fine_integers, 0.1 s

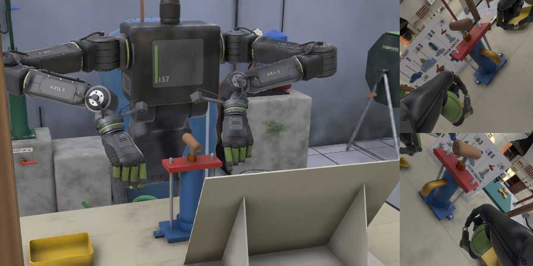R 476 -248 108, 1 -1 -100, 96 30 0, 2, tips 18 34 106, 19 57 108, 7 44 63, -10 43 56, -22 41 51. L 460 13 117, -1 1 -100, -93 36 1, 2, tips 18 -34 106, 18 -58 109, 6 -45 62, -10 -43 56, -22 -42 51. Base. Camera 1591 -519 612, -89 35 -30, 36 93 1
47616,-24845,10753,18566,25178,-105,199,1758,3392,10630,1936,5735,10810,662,4448,6285,-1005,4325,5576,-2185,4144,5066,46047,1289,11684,17761,-25857,-212,230,1800,-3398,10617,1849,-5754,10865,630,-4502,6232,-1045,-4317,5567,-2194,-4190,5073,0,0,0

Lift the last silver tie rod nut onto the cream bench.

47418,-24902,5720,18464,25360,-63,0,1870,4169,10232,2035,4967,10348,664,4454,6283,-1017,4351,5555,-2147,4144,5067,45520,1311,6479,17539,-26017,-99,0,1848,-4152,10234,2020,-4870,10395,630,-4504,6224,-1021,-4266,5575,-2153,-4186,5073,11,-6,-1
